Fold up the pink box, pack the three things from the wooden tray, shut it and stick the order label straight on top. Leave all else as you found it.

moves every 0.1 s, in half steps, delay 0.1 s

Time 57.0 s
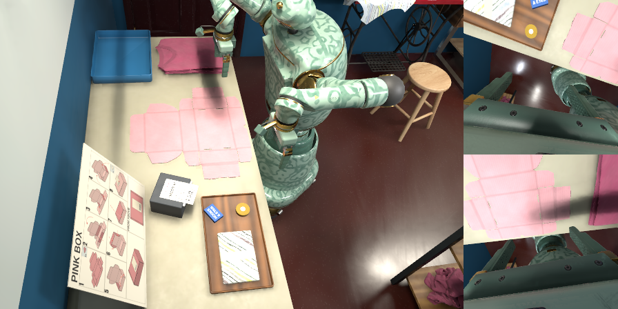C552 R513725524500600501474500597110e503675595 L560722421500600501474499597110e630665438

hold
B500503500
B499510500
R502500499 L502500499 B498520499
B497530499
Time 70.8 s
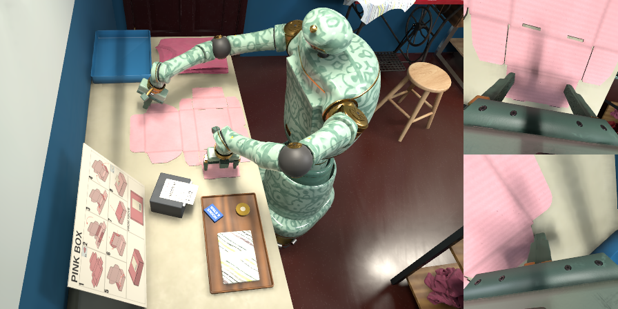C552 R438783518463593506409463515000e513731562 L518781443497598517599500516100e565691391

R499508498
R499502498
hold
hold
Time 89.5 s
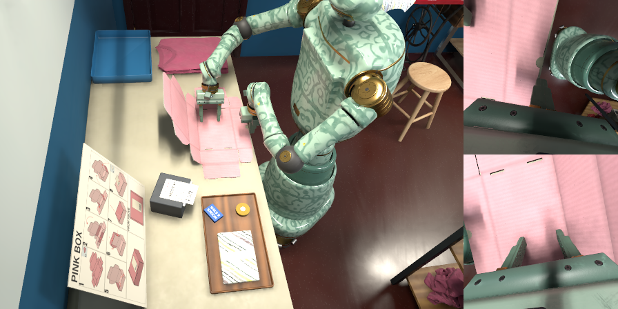C552 R507782504505593462401500486061e536723589 L551780490503600501599496515000e574732422

R500520500 L497500500
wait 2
L496502498
L494506499
L493508498500502500500
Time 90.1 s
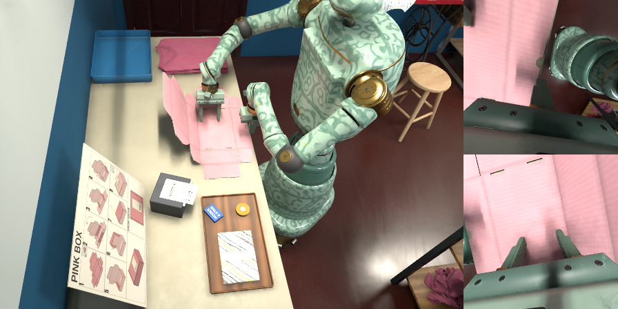C552 R507782504505592462401500486061e536723589 L550780490503600501599496514000e574732422

L494510499
L496510498
L497510500
L497510500
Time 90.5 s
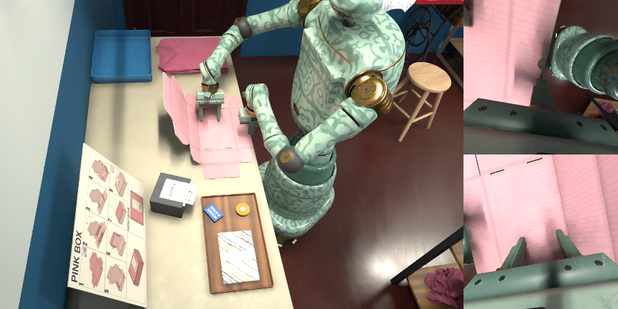C552 R507782504505592462401500486061e536723589 L550782490503600501599496514000e575734423

L497510500
L497500500
hold
hold
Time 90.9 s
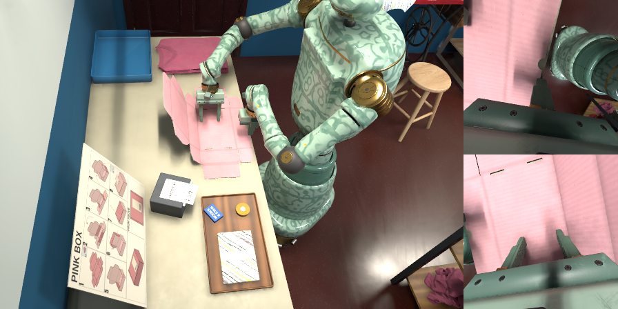C552 R507782504505592462401500486061e536723589 L549783490504600501599496514000e575734423

hold
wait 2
L501498502
L506496501
L510496503
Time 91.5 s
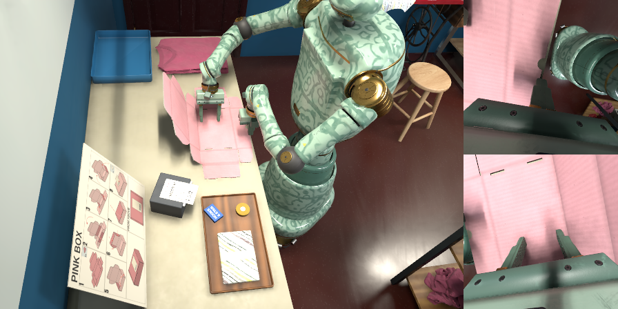C552 R507782504505592462401500486061e536723589 L550782490503600501599497513000e575733423

L510500500500498500500
L508506501
L506508501
L501506502
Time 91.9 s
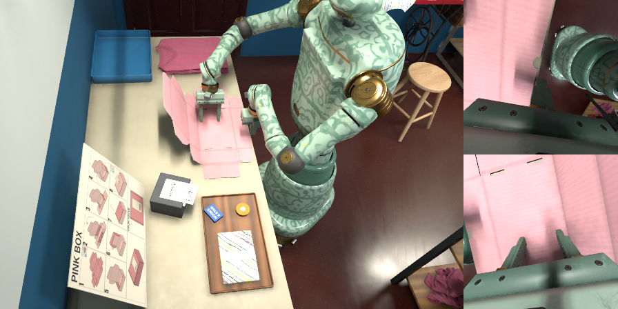C552 R507782504505592462401500486061e536723589 L552783490503600501599497514000e575734422

hold
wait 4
L496500498
hold
hold
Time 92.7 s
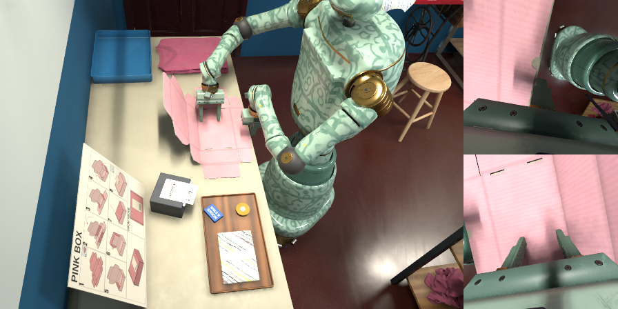C552 R507782504505592462401500486061e536723589 L552783491503600501599497514000e576734422

hold
L496502498
L492502499
L489500498
L487500500
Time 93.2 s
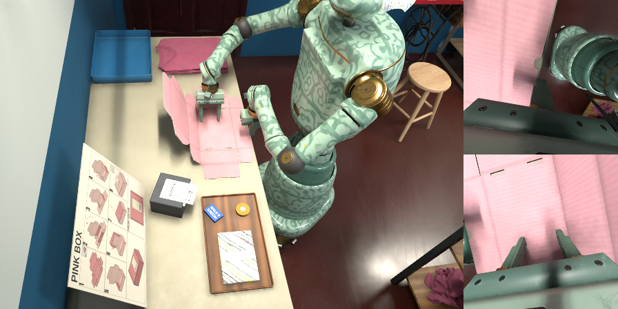C552 R507782504505592462401500486061e536723589 L551783490503600501599497514000e575734422

L486500498
L497500500500500500500
L500500500
hold
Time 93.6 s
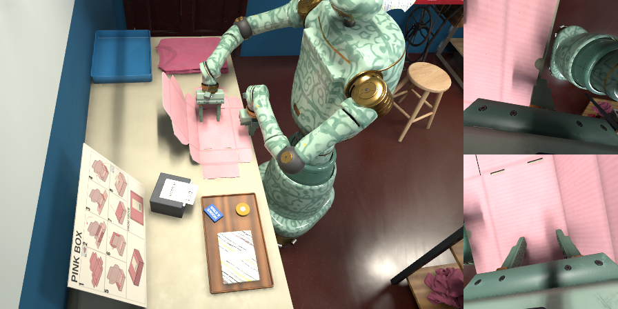C552 R507782504505592462401500486061e536723589 L551783490504600501599496514000e575734423

hold
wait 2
L494502499
L489502498500500503500
L487502500
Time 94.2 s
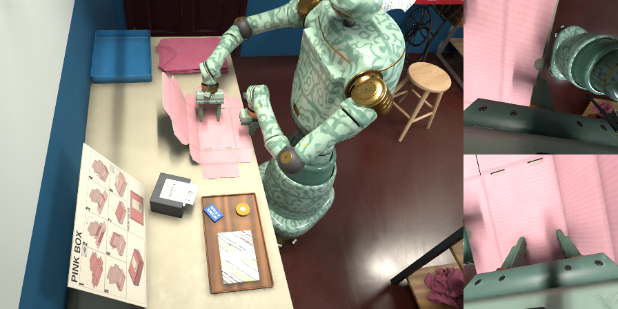C552 R507782504505592462401500486061e536723589 L550783490504600501599496514000e575734423

L484498499
R502522499 L483488498
L483474498
R504522499 L482464499
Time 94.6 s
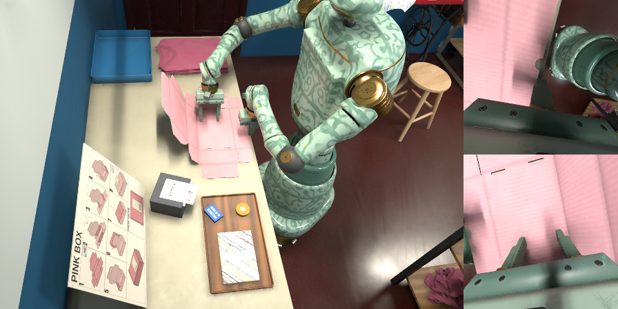C552 R507782504505593462401500486060e536723589 L550783490504600500599496514000e574733423

L480462500
L474464499
L472468499
L468470497
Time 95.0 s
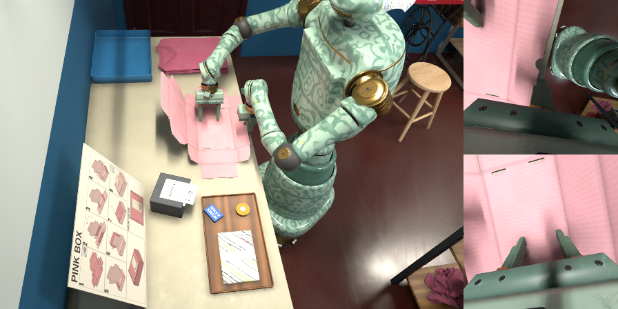C552 R507782504505593462401500487060e536723589 L547775490504600500599496514000e570727422

L465474496
L460478497
L459484496500500503500
L458490497e494496509
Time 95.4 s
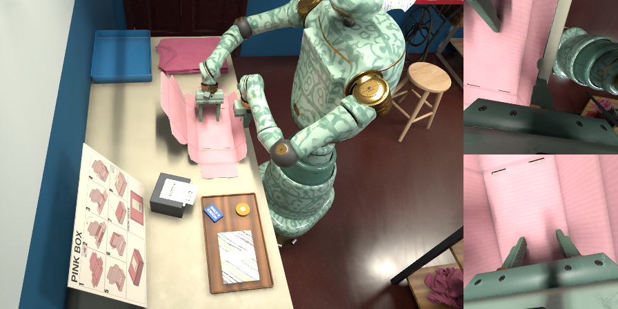C552 R507782504505593462401500487060e536723589 L542770489504600500599496514000e567724422

L456494495
L458502494
L465506496
L500506500
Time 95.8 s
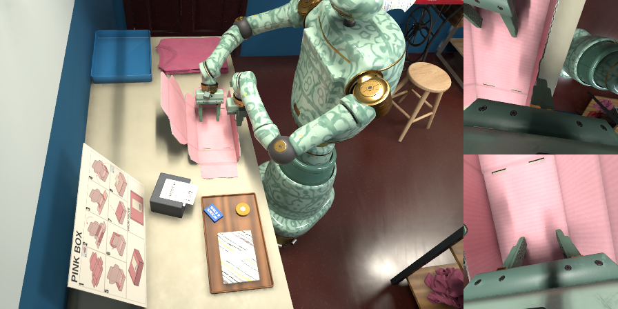C552 R507782504505593462401500487060e536723589 L534767488503600500599497514000e565722424

L539504506
L560496510
L559486508
L538486504
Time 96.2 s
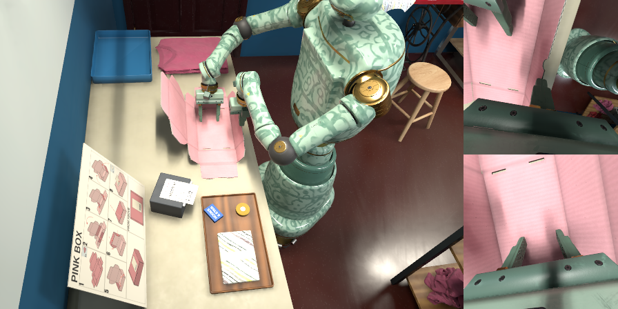C552 R507782504505592462401500487060e536723589 L542767489502600500599498514000e566721421

hold
hold
hold
L480504490509502496540e517522492
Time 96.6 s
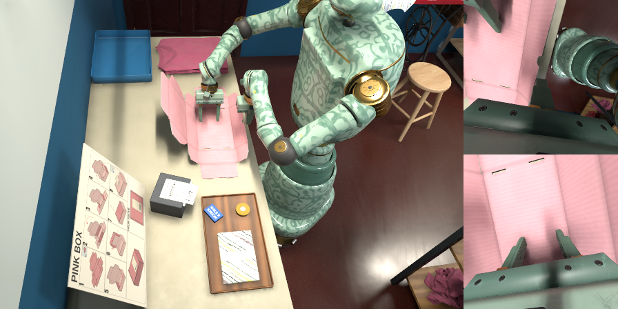C552 R507782504505592462401500487060e536723589 L545766489502600500599498514000e565721421

L461512482520504493540
L452518473523504490540
L454520475521504492540
L468532487516502495540
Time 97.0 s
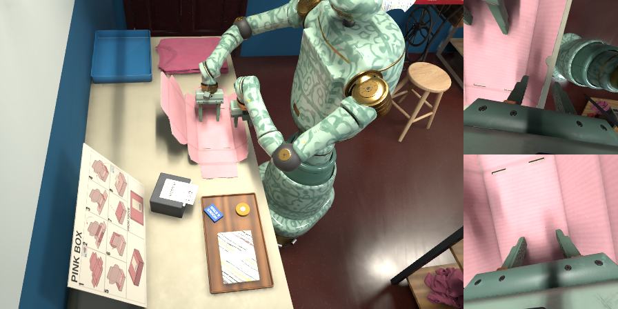C552 R507782504505593462401500487060e536723589 L538768486508599513599490511063e571727418

L483548498510500497512
L492556506
L494554509
L485532506
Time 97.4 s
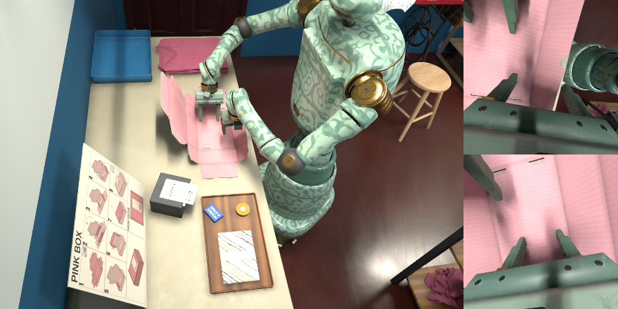C552 R507782504505592462401500487060e536723589 L534778485511598519599487510090e575733420

L473506500
L465488496
L461486494e484490515
L459490496
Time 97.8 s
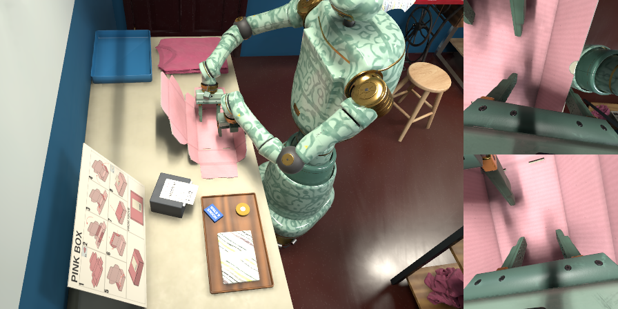C552 R507782504505592462401500487060e536723589 L530779486511597519599487510090e573732423

L459496496
L466506498
L477516500
L487516500
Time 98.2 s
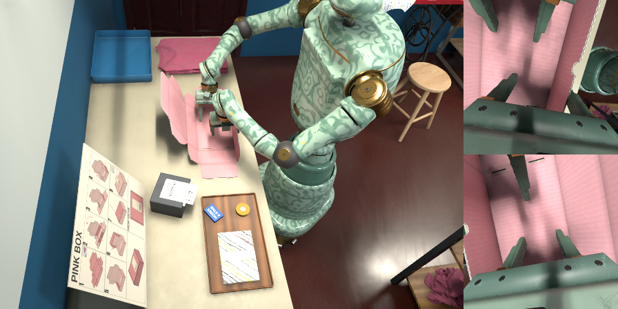C552 R507782504505592462401500487060e536723589 L523779485511598519599487510090e570730427

hold
L497502500
hold
hold
L498506501
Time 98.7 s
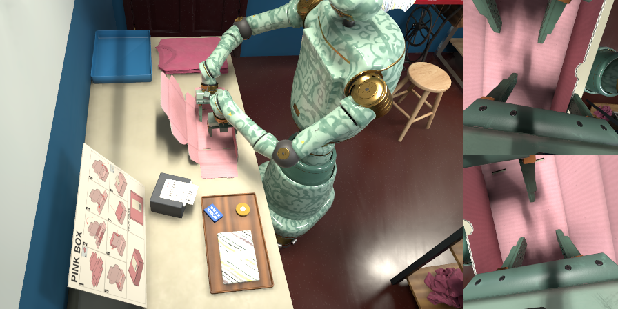C552 R507782504505592462401500487060e536723589 L522780485511598519599487510090e571731427

L498512501
L499514498
L499512498
L499516498
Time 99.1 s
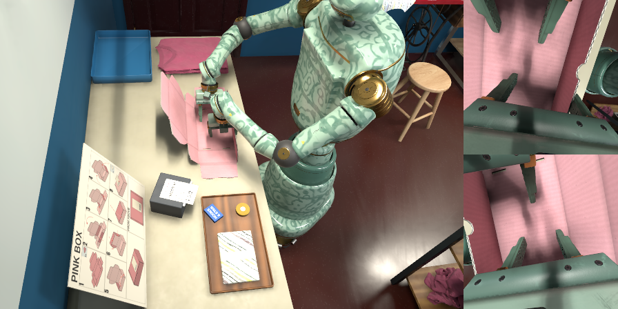C552 R507782504505592462401500487060e536723589 L522781485510598519599488510090e571731427

L499516498
L499516498
R504524499
hold
hold
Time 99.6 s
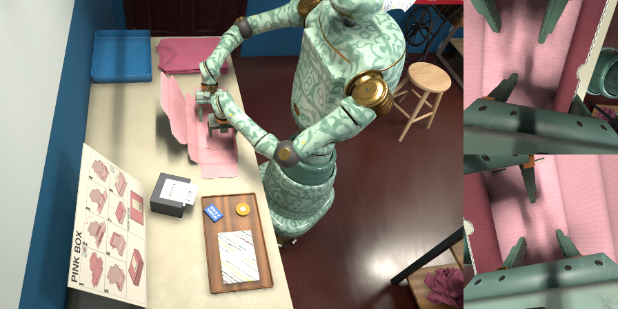C552 R507782504505592462401500487060e536723589 L522781485509598519599489510089e571732427

R509484516503504498460 L499518498
R517446532505512496460
R517424540505522496460
R524434542508530491472 L502520499
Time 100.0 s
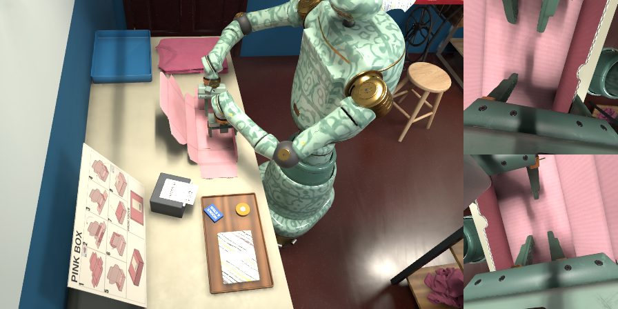C552 R509773509504593464400502495020e536718595 L522781485508598519599490510089e571732427

R526444541509534488500
R527450542509534488500
R531462544509534488500
R532476546509536488500
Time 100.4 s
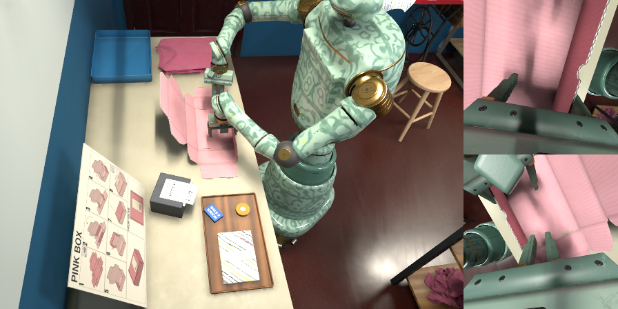C552 R515763518502595469402509519000e537711604 L522781485508598519599490510089e571732427

R533490548509536488500
R536500551510536490500
R537504550510534490500
R537506550510534490500
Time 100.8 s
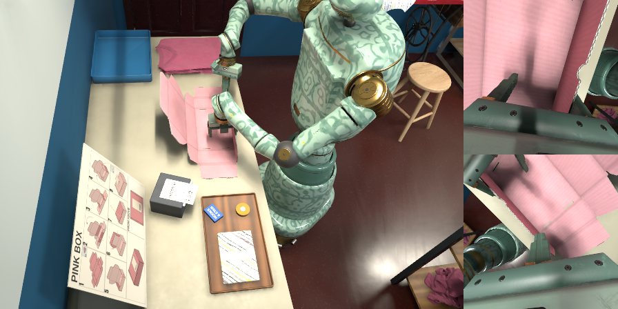C552 R523761528501597475411513544000e541707612 L522781485508598519599490510089e571732427

R536508548508536491500
R534514542508536491500
R531528532507534490500
R525546524507534492500
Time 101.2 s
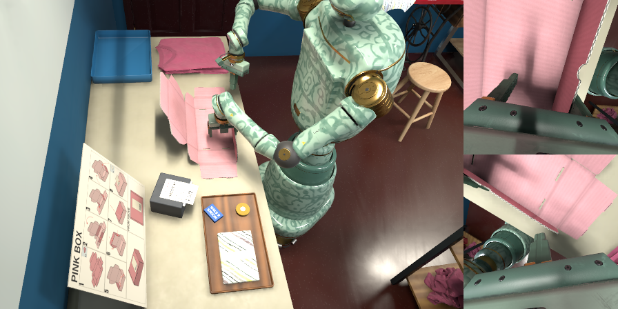C552 R530763536501598480424514564000e545705617 L522781485508598519599490510089e571732427

R514566512505530494500
R499576506505524494500
R469554498502514496500
R441522492
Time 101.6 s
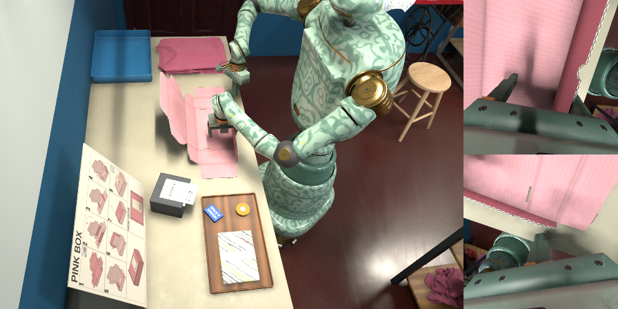C552 R531777539502599483440515578000e547710617 L522781485508598519599490510089e571732427

R430502480
R434500469
R450500453
R464500439
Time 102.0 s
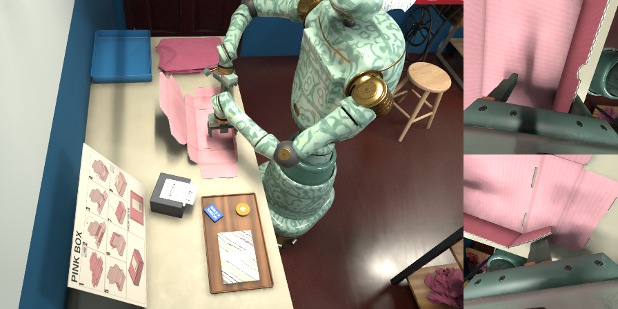C552 R519778533502599483440515578000e542712609 L521782485507598519599490510089e571732427

R488500431
R506500431
R528500437
R539502448
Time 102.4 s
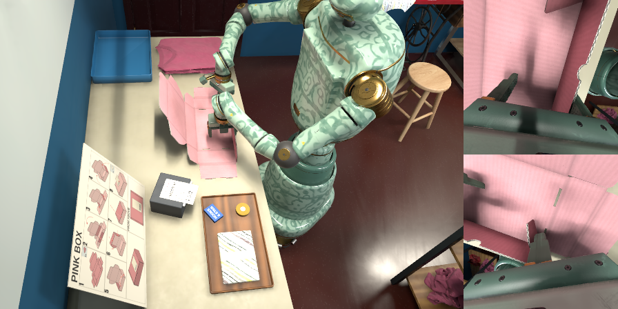C552 R519778519502599483440515578000e536715598 L521782485507598519599491510089e571732427

R530502470
hold
hold
R500496500
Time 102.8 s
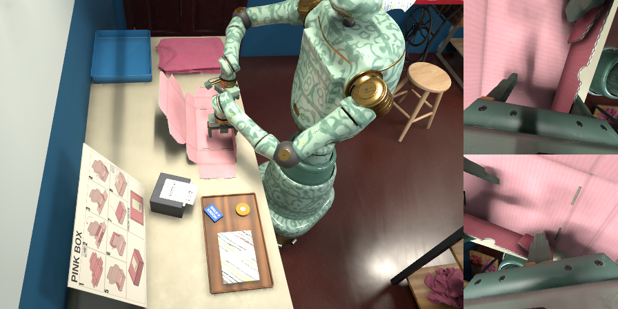C552 R523777516501599483440514578000e535716596 L521782485507598519599491510091e572732427

R480466507497504502500
R460432520491506504500
R452418533483510510500
R457428540475514514500
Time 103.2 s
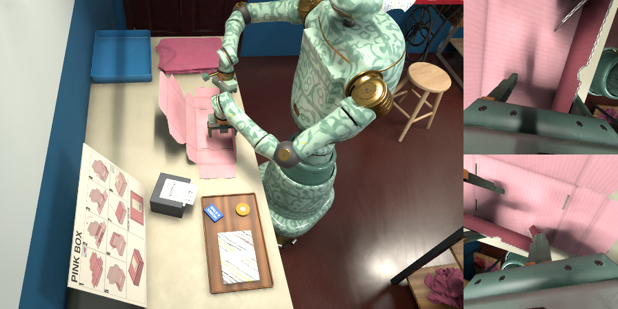C552 R517766519497597477442517580000e536710602 L521782485507598519599491510089e572732427

R452458556473516510500
R444488572472514506500
R438512581474510502500
R437520582476508501500
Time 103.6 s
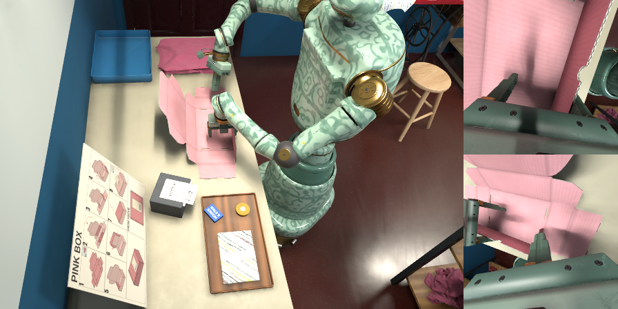C552 R506761532488591459449530581000e547706618 L521782485507598519599491510089e572732427

R436526581474508499500
R430530573473508498500
R420536543473508498500
R406542511472506496500
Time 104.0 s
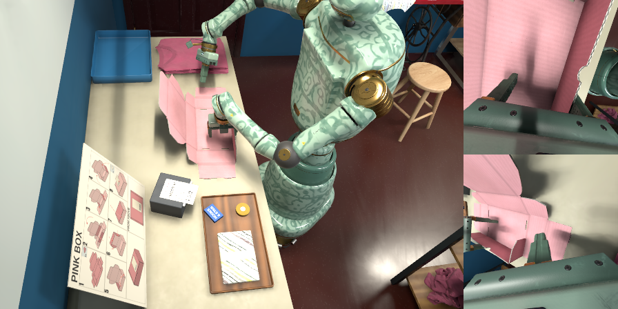C552 R492767547487582444454545577000e553706623 L521782485507598519599491510090e572732427

R404548485471504494500
R408548471472502496500
R441542442480502497500
R476532418
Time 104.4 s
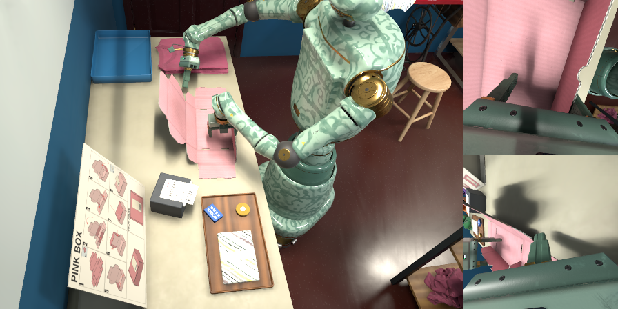C552 R476776544487571431458559569000e547716613 L521782485507598519599491510089e572732427

R520520437502502503500
R552510473510506507500
R568504497517510512500
R573508490524510515500
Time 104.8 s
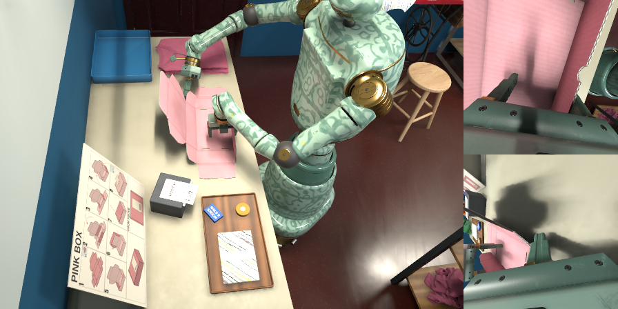C552 R480778534482572433458556572000e546719609 L521782485507598519599491510089e571732427

R571514474529508516500
R563516458534508515500
R544510439534504509500
R526506435538500504500
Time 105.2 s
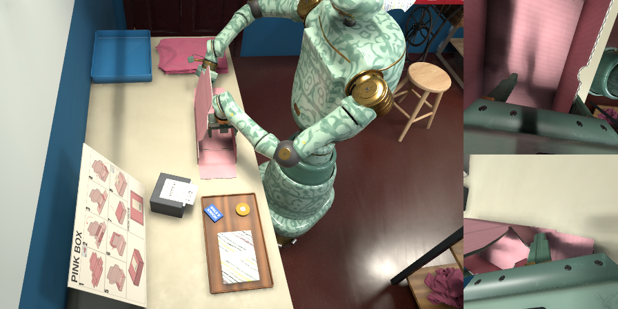C552 R495777529470583453458533585000e548715615 L521782485507598518599491511090e571732427

R510504433537498500500 L505520504
R498498434537498500500
R482498436532498499500
R470498443524498499500
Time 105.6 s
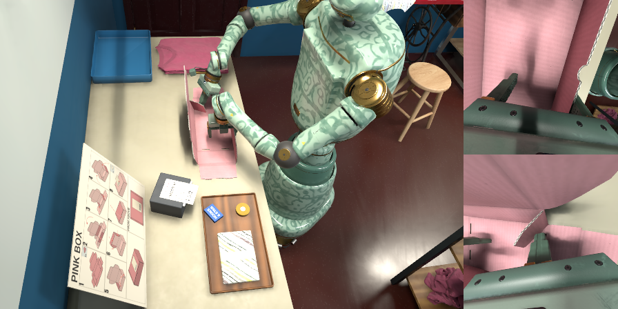C552 R495778516471592474457511589000e537719597 L521782485507598518599491511090e571732427

R475498464514498499500
R489498486506500501500
hold
R501498502500498500500
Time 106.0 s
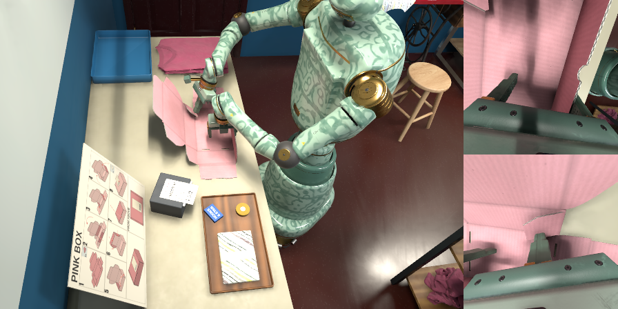C552 R492777511471594480456505590000e534719589 L521782485507598518599491511090e571732427

R519480508505486496500
R538458517509476496500
R542450519511470494500
R536454515512468493500
